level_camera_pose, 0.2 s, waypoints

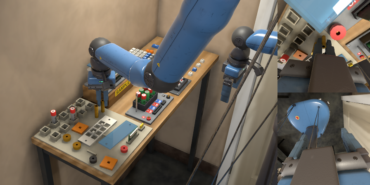R 363 777 1067, 0 100 0, 58 0 82, 94. L -107 822 1047, 0 100 0, 100 0 7, 13. Base. Camera 876, 2 60 80, 100 -3 0
R591694517500600500558500582094 L473706512500600500600500507013 B500500500

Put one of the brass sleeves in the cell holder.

L473703512500600500600500507010
